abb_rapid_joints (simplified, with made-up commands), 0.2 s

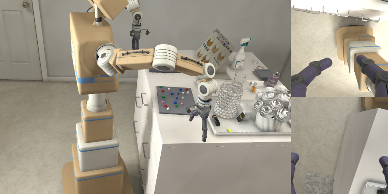R joints -50 134 20 77 -57 35 24, 405 -526 210, 0 0 -100, 0 100 0, 126, tips 0 -74 146, 0 74 147. L joints 130 30 -106 132 -70 28 -78, 283 200 280, 0 0 -100, 0 -100 0, 39, tips 0 36 153, 0 -20 147. Torso joints 658. Base. Camera -209 -1416 1071, 29 78 -56, 95 -29 9
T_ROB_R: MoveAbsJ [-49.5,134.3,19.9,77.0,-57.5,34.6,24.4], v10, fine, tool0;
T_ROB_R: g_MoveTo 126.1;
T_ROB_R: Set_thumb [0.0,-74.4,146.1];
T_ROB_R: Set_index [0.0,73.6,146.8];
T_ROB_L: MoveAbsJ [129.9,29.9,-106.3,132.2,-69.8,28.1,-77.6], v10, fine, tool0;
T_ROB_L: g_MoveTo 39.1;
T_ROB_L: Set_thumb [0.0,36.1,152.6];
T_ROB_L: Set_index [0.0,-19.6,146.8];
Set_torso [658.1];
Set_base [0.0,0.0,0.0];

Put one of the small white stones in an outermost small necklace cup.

T_ROB_L: MoveAbsJ [129.9,29.9,-106.3,132.1,-69.8,28.1,-77.6], v10, fine, tool0;
T_ROB_L: g_MoveTo 28.5;
T_ROB_L: Set_thumb [0.0,24.8,149.6];
T_ROB_L: Set_index [0.0,-18.1,146.2];
